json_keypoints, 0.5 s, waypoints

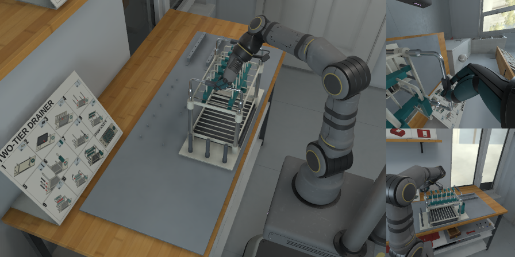R 433 -111 312, 60 -4 -80, -5 99 -9, 4, tips 13 27 104, 13 50 105, 6 38 52. Base. Camera 161 790 1141, 24 -63 -74, -93 -36 0
{"arm": {"points": [360.8, -105.9, 407.8, 433.2, -122.9, 312.9, 432.0, -99.2, 310.7], "thumb": [13.4, 27.2, 104.4], "index": [13.2, 49.6, 105.0], "middle": [5.6, 37.8, 52.4]}, "base": [0.0, 0.0, 0.000]}

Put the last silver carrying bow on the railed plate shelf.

{"arm": {"points": [361.4, -108.1, 396.8, 433.6, -121.6, 301.4, 433.0, -101.6, 300.3], "thumb": [14.2, 34.2, 102.4], "index": [14.2, 42.3, 102.4], "middle": [5.6, 37.8, 52.3]}, "base": [0.0, 0.1, 0.000]}
